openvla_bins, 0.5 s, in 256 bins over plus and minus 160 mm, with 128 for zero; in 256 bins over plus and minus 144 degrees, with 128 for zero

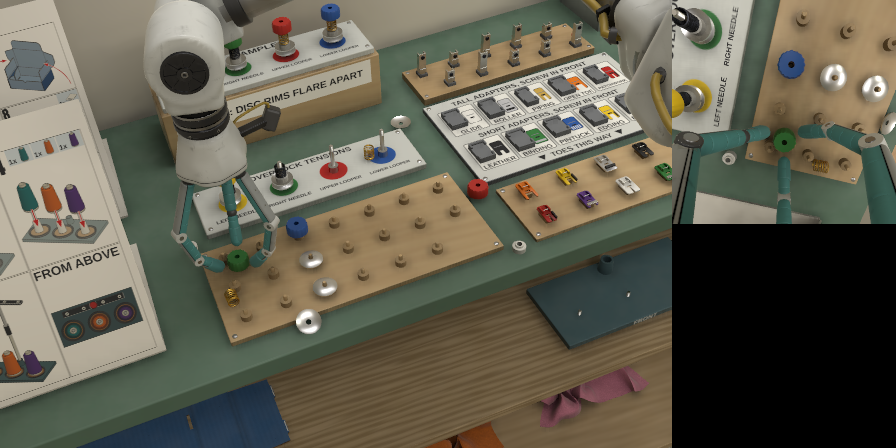R -124 37 992, 9 71 70, 10 70 -71, 37, tips 0 -25 199, 22 13 200, -22 12 200. Base. Camera 732, -9 -71 -70

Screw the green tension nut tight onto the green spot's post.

128 131 131 128 128 128 52 128 128 128 126 127 128 130 127 128 128 128 128
